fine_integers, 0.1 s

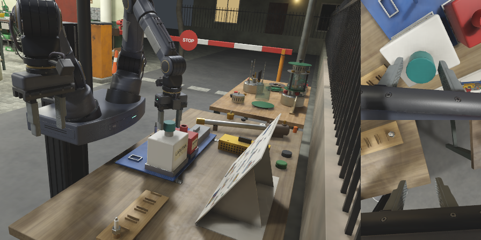R 351 -540 336, 0 0 -100, -17 -99 0, 48. L 402 -46 190, -1 0 -100, 58 82 0, 60. Base. Camera 849 -965 592, -38 86 -35, 90 43 7
35110,-53994,33585,-31283,2715,-33,4772,40218,-4601,18968,-9526,-29865,11,5984,0,0,0

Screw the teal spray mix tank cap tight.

35111,-53989,33597,-31295,2716,-36,4772,40250,-4655,19029,-8817,-30156,-78,5084,-2,-1,-1
